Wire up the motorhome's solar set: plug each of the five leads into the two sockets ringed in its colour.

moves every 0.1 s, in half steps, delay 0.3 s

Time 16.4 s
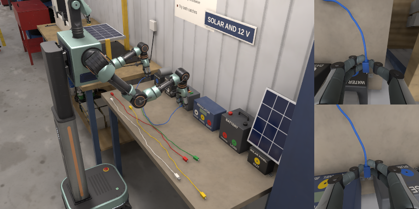C531 R536753664505599510456493589007t500486644i512508646m488514646e464716624 L474752774511599498458506590007t500512645i512489646m488486647e401716738

hold
R487498517 L504498488
R474498539 L509498478
R460498560 L513498467
R455496572500498500500 L517498463
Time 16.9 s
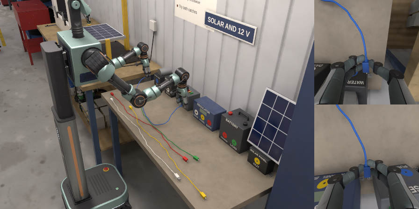C531 R536752665505599510456493589007t500486644i512508646m488514646e464716624 L474752775511599498458506590007t500512645i512489646m488486647e401716738

R449496580 L519506463
R449500580500498502500 L521516467
R461514572 L517524479
R476526557 L512526492
R491532534 L508522500
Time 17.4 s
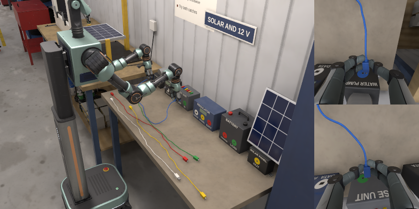C531 R525752684505599510455493589007t500486644i512508646m488514646e457717637 L479754766511599498458506590007t500512645i512489646m488486647e404716732

R501530514 L504516500
R502518502 L502508500
hold
hold
R498498498
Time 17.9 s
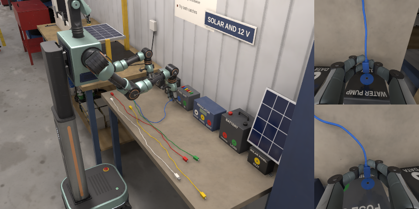C531 R522760695504599510454493589007t500486644i512508646m488514646e453715645 L482760764511599498458506590007t500512645i512489646m488486647e406715730

hold
R506498502 L504498504
R512496506498498498500 L510498508
R514496507 L512496510502500500500
R512496510 L510498508
R510498506 L510496506
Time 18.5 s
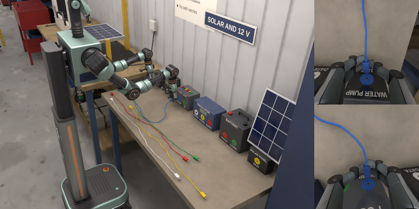C531 R522760695504599510454493589007t500486644i512508646m488514646e454714645 L483760765511599498458506590007t500512645i512489646m488486647e406715730

R510498506 L508498506
R508496506 L508496506
R508496504 L508498504
R506496504 L506498504
hold
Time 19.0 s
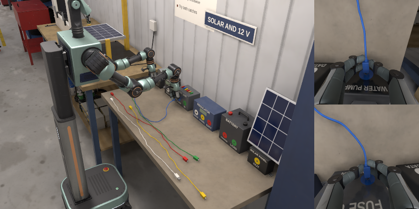C531 R526760697504599509454494588007t500486644i512508646m488514646e457711647 L486760767511599499458506590007t500512645i512489646m488486647e409712732

hold
R504498502
hold
L504496502
R508498506 L508498504
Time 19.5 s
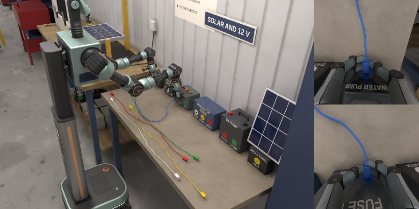C531 R527760697504599509454494588007t500486644i512508646m488514646e459709647 L487760768510599499458506590007t500512645i512489646m488486647e410711733

R514498507 L514498507
R518496509 L516496509
R520496511 L518498511
R518498511 L523498513
R518498511 L518498511
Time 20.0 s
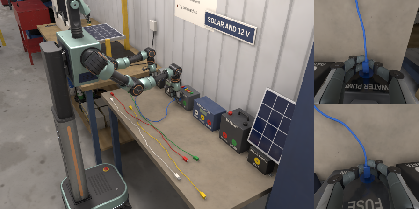C531 R527760698504600509454494588007t500486644i512508646m488514646e460708648 L488760768510599499458506590007t500512645i512489646m488486647e411710734

hold
L518498511
hold
hold
R512498506 L510498508
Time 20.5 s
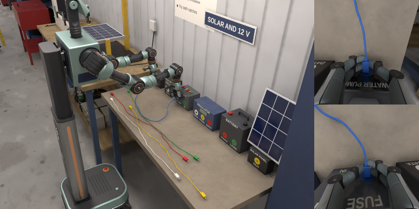C531 R528760698503600509454494588007t500486644i512508646m488514646e462706648 L489760768510600498458506590007t500512645i512489646m488486647e413707735

R504498502 L504498504
R498498500 L498498500
R494498496 L494498496
R492498496 L492498496
R492498494 L490498494
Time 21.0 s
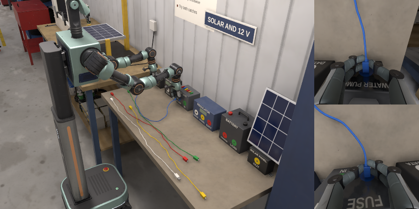C531 R528760698504600509454494588007t500486644i512508646m488514646e461707648 L488760768510599498458506590007t500512645i512489646m488486647e412708735

hold
R492498496
hold
hold
R494498496t500520489i500484492m500483492 L494498496t500478488i500516492m500520491
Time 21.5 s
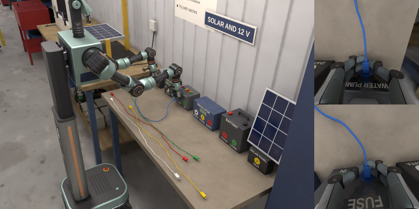C531 R528760698505599510454494588007t500486644i512508646m488514646e459710647 L488760768511599499458506590007t500512645i512489646m488486647e410711733

R496498498t500509496i500495497m500493497 Lt500490495i500506497m500510496
Rt500496500i500508500m500504500 L496498498t500505500i500494500m500497499
R496498498t500491501i500513501m500508500 Lt500511501i500490501m500493500
R498498498t500490501i500514501m500508500 L496498498t500511501i500489501m500492500
R498496500i500509501 L498494498i500492501m500494500
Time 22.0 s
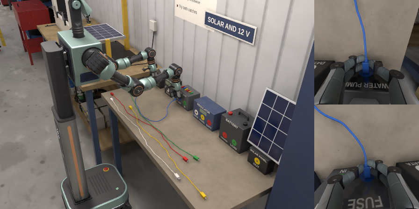C531 R528760698505599509454494588009t500486644i512509646m488514646e459710647 L488760768511599499458506590008t500512645i512488646m488485647e410711733

R496482498t500498500i500503500m500502500 L498480498t500503500i500497500m500498500
R492464494 L492464494
R480448489t500501500 L480448489t500499500
R469446483498498498500 L469444481502496502500
R463460479494498496500 L463460477504494504500
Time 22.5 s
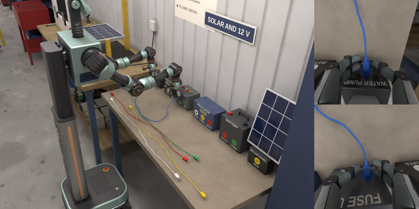C531 R527757698505599509454494588028t500476645i512522647m488522646e459709647 L488758768511599499458506590028t500523646i512478647m488478647e410710733

R463480479494498498500 L463480479504494504500
R475492487496498498500 L477492487502496502500
hold
L500500498
hold
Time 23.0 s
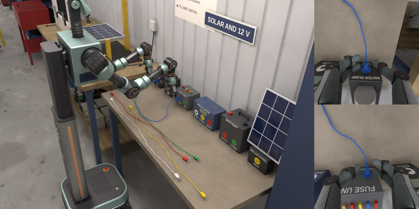C531 R519748693506600507452497588027t500477645i512522647m488522646e452713648 L480748763509600502454503589027t500522646i512478647m488478647e407715728

hold
hold
L496496498
hold
hold
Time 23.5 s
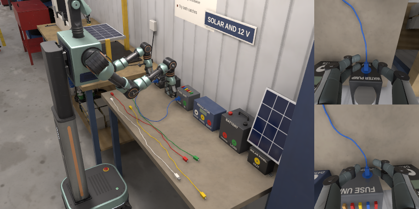C531 R519748693507600506452498588027t500477645i512522647m488522646e451714648 L480748763509600502454502589027t500522646i512478647m488478647e407715727

hold
B500497500
B500488500
B500474500
B500461500
B500450500
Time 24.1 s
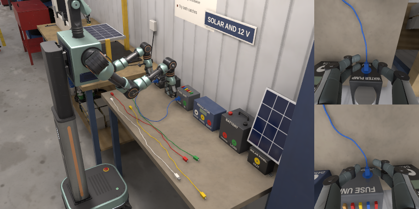C531 R519748693507600506452498588027t500477645i512522647m488522646e451714648 L480748763509600502454503589027t500522646i512478647m488478647e407715727

B500444500
B500439499
B500437499
B500439500
B500447500
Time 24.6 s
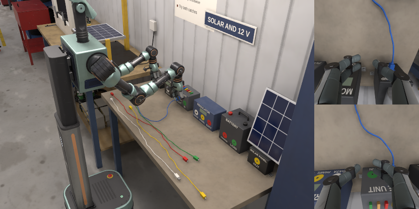C531 R532748670507600506452498588027t500477645i512522647m488522646e462714629 L492748740509600502454502589027t500522646i512478647m488478647e418715708

B500454500
R496496502500500500500 L496500502500500500500 B500464500
L492500506 B500475500
B500489500
hold
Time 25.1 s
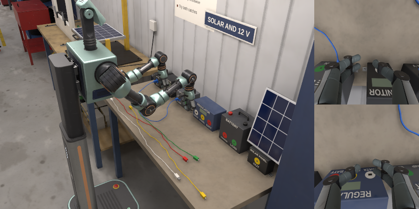C531 R547748644506600506452497588027t500477645i512522647m488522646e477714602 L507748714509600502454502589027t500522646i512478647m488478647e433715681

hold
hold
hold
hold
hold
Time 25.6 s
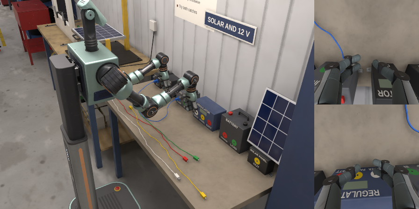C531 R548748641507600506452498588027t500477645i512522647m488522646e481714596 L508748711509600502454502589027t500522646i512478647m488478647e436715675

hold
R496498502
hold
R498498498
R499498482500506500500 L486500505500492500500
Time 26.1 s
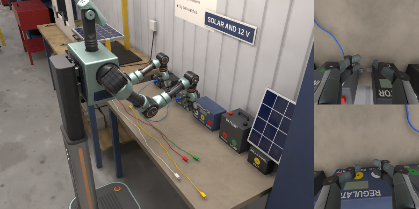C531 R549748641507600506452498588027t500477645i512522647m488522646e481714596 L509748711509600502454502589027t500522646i512478647m488478647e436715675

R499500464500516500500 L470500511500484500500
R496504448500524498500 L455502520502474498500
R495504436502530498500 L443504524502468498500
R495504426502534498500 L435506529502464498500
R497506422502536496500 L433506531502462496500
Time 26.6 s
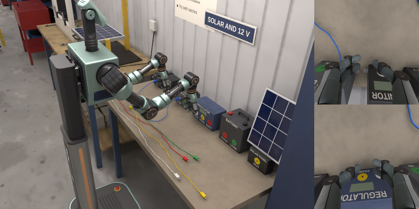C531 R549748636507600506459498591027t500477645i512522647m488522646e480715594 L505748713509600503447502585027t500522646i512478647m488478647e434717676

R497506424502536496500 L435506531502462494500
R497506422504536496500 L435506531502462496500
R497506422504534498500 L435506531500462496500
R497506422502536498500 L435506531500462496500
R497506424502536500500 L437506531498462498500
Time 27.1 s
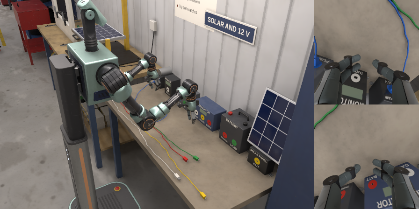C531 R548750616512599505491496599027t500477645i512522647m488522646e477724579 L488750721511599508421503561027t500522646i512478647m488478647e420724680

R497506422502536502500 L435508533498462500500
R497506422500536502500 L435506533498462502500
R497506422498536504500 L435506531496462502500
R499506424498534504500 L437506531496462502500
R499506424498536504500 L435506533496462504500
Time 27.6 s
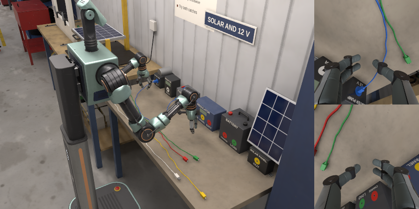C531 R547752595514599503524494597027t500477645i512522647m488522646e477727558 L471752730509599511405505529027t500522646i512478647m488478647e402727690

R497506424498536506500 L435506533496462504500
R497506424498536506500 L435506531496462504500
R499506426498534504500 L439506530498464504500
R499504430498532504500 L441504530498466504500
R498504442498526502500 L451504522498472502500
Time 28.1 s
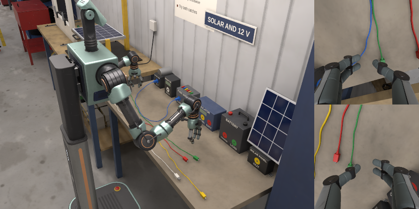C531 R547754574510599497555497583027t500477645i512522647m488522646e479723535 L453754739502600510400503494027t500522646i512478647m488478647e384722703

R498502456498520500500 L461504518500478502500
R497500476500512500500 L478500509500486500500
L492498504
hold
hold
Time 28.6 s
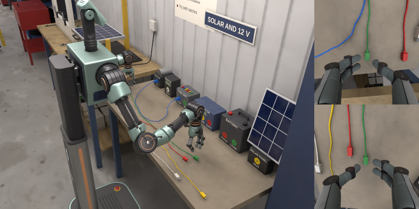C531 R547756559506600493574500567027t500477645i512522647m488522646e480714517 L440756746497600509405500468027t500522646i512478647m488478647e370713712

hold
R498498498
R498504498 L498504498
R498518498500502500500 L498518496
R498534500 L498532496
R496542500500504500500 L498542496
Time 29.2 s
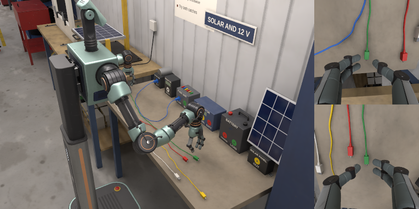C531 R547756558506600494575500566027t500477645i512522647m488522646e480713516 L440756746497600508406500466027t500522646i512478647m488478647e369712713

R496544500 L498544498
R498540498 L498540498
R498532498t500504500i500495500m500496500 L498532498t500495500i500505500m500506500
R498524498 L498524498
R498514498t500504500i500495500m500496500 L498514500t500495500i500505500m500506500
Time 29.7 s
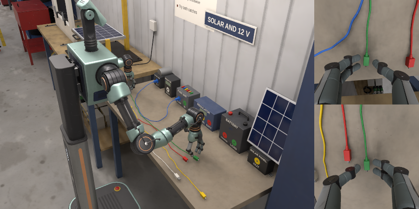C531 R546765558506600493576500565027t500477645i512522647m488522646e477717519 L440765746497600508406500466027t500522646i512478647m488478647e370716708

R498506498t500504500i500496500m500496500 Lt500495500i500505500m500506500
Rt500504500i500496500m500496500 L498502498500498502500t500495500m500506500
Rt500504500m500496500 Lt500495500i500504501m500506500
Rt500504500m500496500 L498504498t500500499i500505500m500501499
Rt500504500i500497501m500496500 Lt500500499i500505500
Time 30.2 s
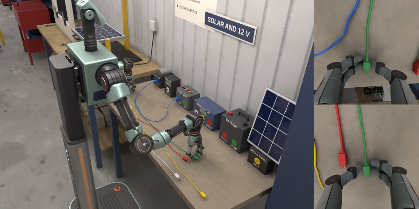C531 R547770559506600494576499565019t500482645i512518646m488518646e475718520 L440770746498600508406501467016t500517646i512483646m488485647e371718706

Rt500499500i500497501m500501500 Li500505500
Ri500497501 Li500505500
Ri500496501
Ri500496500 Li500504500
Ri500496500 Lt500492497i500504498m500506498
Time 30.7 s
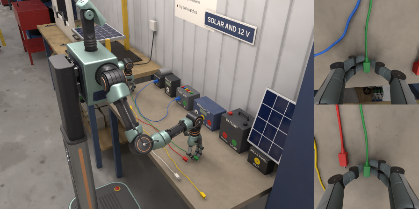C531 R546770559506600494576499565012t500485646i512514646m488515647e475719521 L440770746497600508406500466012t500516646i512488646m488486647e371718705

Ri500496500 Lt500482492i500511495m500513494
Lt500474487i500518491m500520491
Ri500496500 Lt500475487m500520491
Rt500502500i500499500m500498500
R494500496t500512495i500492497m500491497 L496494498500502502500
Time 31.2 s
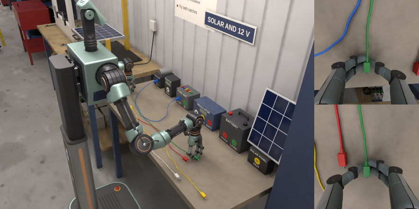C531 R547770559506600494576499565013t500483645i512511646m488516647e476719521 L440771746497600508406500466009t500515645i512491646m488487646e371718705

R494484498498498502500t500521490i500485493m500484493 L498480494500504500500
R496462504500492500500t500525487i500481491m500481492 L506456492500508500500
R501436514500486500500m500481492 L514432491500516500500
R507428522500478500500i500481491 L526426495500524498500
R525436531502470500500 L544438502500532498500
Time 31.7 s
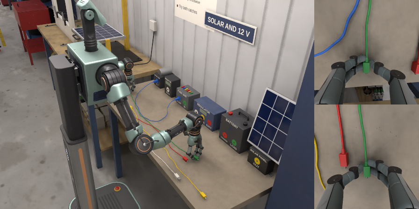C531 R546769559505600494576500565009t500486644i512509646m488514646e476718520 L440769745497600508406500467007t500513644i512491645m488487646e371718706

R542452538502464500500 L560456510498536498500
R554474540502464500500 L569478515498538500500
R560490540502464500500 L571492517500538500500
R560496540502462498500 L573496519500538498500
R558496540502462498500 L571496517500538498500
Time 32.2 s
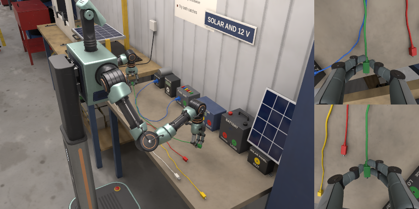C531 R551753566507600496559499581007t500487644i512509646m488514646e484717526 L450753745501600508400501491007t500513644i512491645m488487646e380717709

R552498540502464498500 L569496513500538498500
R544498542502464498500 L570498507500540496500
R534498541502464498500 L568498497500538496500
R526498541502462498500 L565498485502538498500
R516498541502462498500 L563498469502538498500
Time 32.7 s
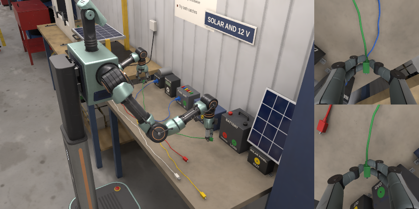C531 R568752577508600501528497596007t500487644i512509646m488514646e494716544 L470752750504600506404502527007t500513644i512491645m488487646e404718706

R508498542502464498500 L560498454500538498500
R500498540502464498500 L556498438500538498500
R494496540502464498500 L553498422500538498500
R488498543502464500500 L552498410500538496500
R484498543502464500500 L550498408498536498500
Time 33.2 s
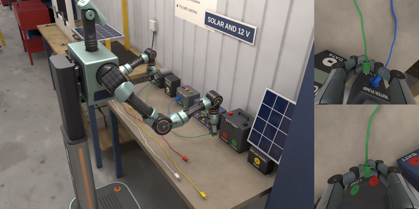C531 R575752589508600505493495600007t500487644i512509646m488514646e499713556 L489753744507600504420504559007t500513644i512491645m488487646e420715700

R482496539502468498500 L547498414498534498500
R481496533502472498500 L539498424500530498500
R483498525502478500500 L528498443500522498500
R489498514500486500500 L517498463498514500500
R492498508500494500500 L507498484
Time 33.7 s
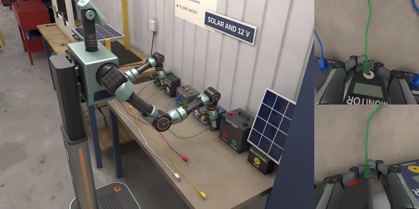C531 R572752600506599509461494592007t500487644i512509646m488514646e498714563 L503752721510600500445506583007t500513644i512491645m488487646e431717684

hold
hold
hold
hold
hold
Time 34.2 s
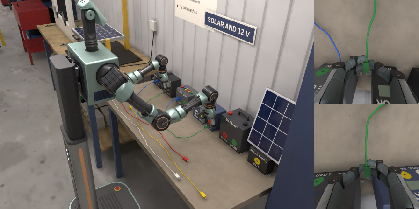C531 R570752604505599510450494586007t500487644i512509646m488514646e497714566 L508752712510599498455506589007t500513644i512491645m488487646e434716678

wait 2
B500498500
B500488500
B500473500
L502496494502500500500 B499458500
B499448499
L504496488 B499443499
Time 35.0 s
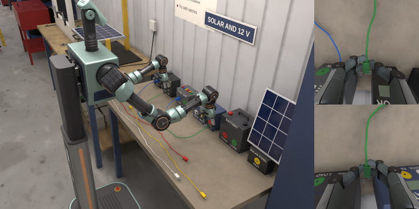C531 R570752604505599510450494587007t500487644i512509646m488514646e497714564 L509753712510599498455507589007t500513644i512491645m488487646e435716677

B500445500
B500453500
B500464500
B500479500
B500492500
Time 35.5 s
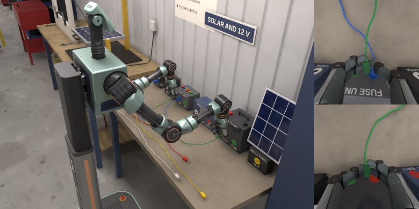C531 R584753578505599511451493587007t500487644i512509646m488514646e510714540 L523752686510599499455506589007t500513644i512491645m488487646e448716652

hold
hold
hold
hold
hold
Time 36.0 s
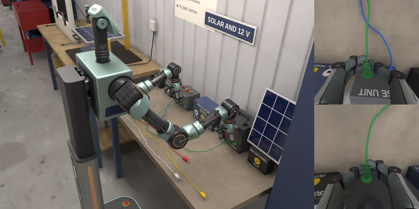C531 R589752569505599510450494587007t500487644i512509646m488514646e515715531 L527753678510599499455506589007t500513644i512491645m488487646e453716643

hold
hold
hold
R504514504 L504516504498500502500
R510532504 L510532508496500506500
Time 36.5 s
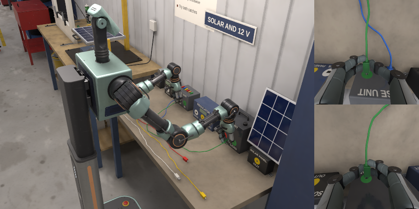C531 R589753569505599510450493587007t500487644i512509646m488514646e516714531 L528753678510599499455506589007t500513644i512491645m488487646e453716643

R512534506 L512534510496500506500
R512528504500498502500 L510526508496500504500
R504514502 L504514504
R498500500
hold
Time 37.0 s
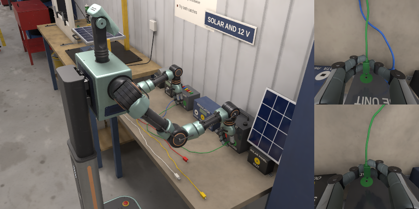C531 R591758570505599510451494587007t500487644i512509646m488514646e516714532 L529758679507600496455506589007t500513644i512491645m488487646e455714645

hold
L498498500
R500498500 L500498502
R506498504 L506498504
R512498506498502498500 L510498506
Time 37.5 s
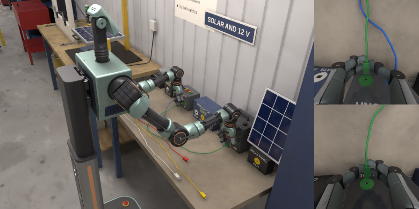C531 R592760570504599510450493586007t500487644i512509646m488514646e517713533 L530760679506600495455507589007t500513644i512491645m488487646e456713646

R512498508 L512498508
R510498506 L512498508
R510496508 L512496508502500500500
R510496508 L510498506
R510496506 L508498506
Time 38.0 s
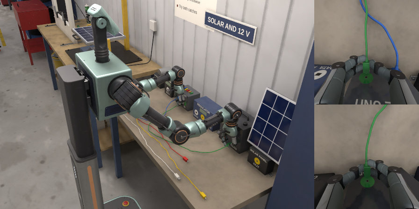C531 R594760571505599509451494587007t500487644i512509646m488514646e518711535 L533760681506600495455507589007t500513644i512491645m488487646e458711648

R508498506 L508496506
L508496506
R506498504
hold
hold
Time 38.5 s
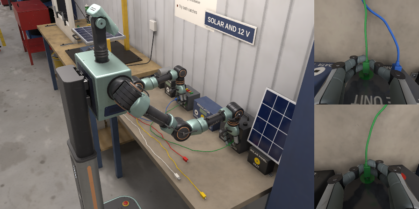C531 R597760573504599509451494587007t500487644i512509646m488514646e521708537 L535760682505600496455506589007t500513644i512491645m488487646e461707649

R510498506 L510498508
R514498509 L516498509
R518496511 L518496511
R522496511 L523496515
R520500511 L525498515
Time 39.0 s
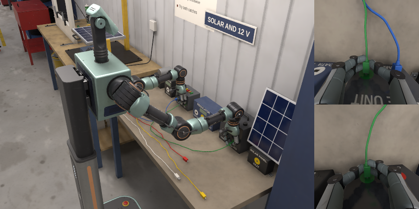C531 R597760573504600509450494587007t500487644i512509646m488514646e522707537 L535760682505600496455506589007t500513644i512491645m488487646e462706650

R520498511 L521498513
R520500511
R520500511
hold
hold
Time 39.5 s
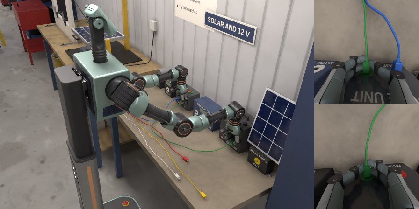C531 R598760574503600509451494587007t500487644i512509646m488514646e524704539 L537760683504600495455506589007t500513644i512491645m488487646e464702651

R514500507 L514500509
R506500504 L506500506
R500500500 L502500502
R496500498 L496500498
R494500496 L494498498
R494500496 L492500498
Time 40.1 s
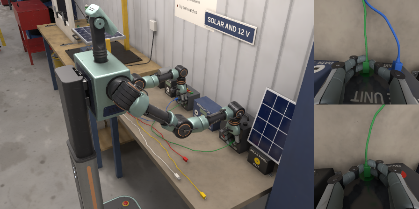C531 R598760574504600509450494587007t500487644i512509646m488514646e523705539 L537760683505600496455506589007t500513644i512491645m488486646e463704651

L494500498500500500500
R494498496 L494498498
hold
hold
R496498498t500520490i500484492m500483493 L496498498t500480490i500515493m500518492
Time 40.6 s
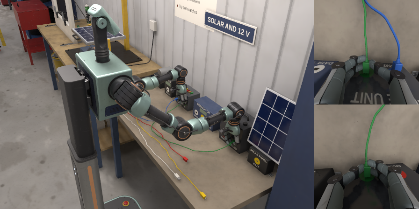C531 R598760574505599509450494587007t500487644i512509646m488514646e521708537 L536760683505600496455506589007t500513644i512491645m488486646e461707650

R498498498t500509496i500495497m500493497 L498498500t500491495i500505497m500508496
R498498500t500496500i500508500m500504500 L498498500t500505500i500492500m500496499
Rt500491502i500512501m500508501 L498498500t500509501i500488501m500492500
R498498500t500490502i500513501m500508501 L500498500t500510502i500487502m500492501
R498496500t500492501i500508500m500506500 L500494500i500492501
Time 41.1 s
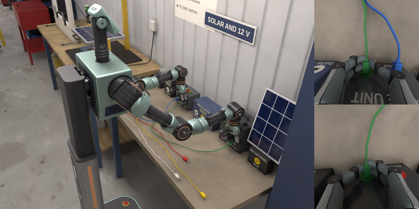C531 R598760573505599509450494587009t500486644i512510646m488514646e521708537 L536760683505600496455506589008t500513644i512490645m488486646e461707650

R496480498t500497500i500503500m500502500 L496480498t500503501m500498501
R490462496 L490464494
R480448489t500501500 L480450489502498500500
R469446483498500498500 L469446483504498500500
R463460481496500498500 L465458479506498498500i500501500
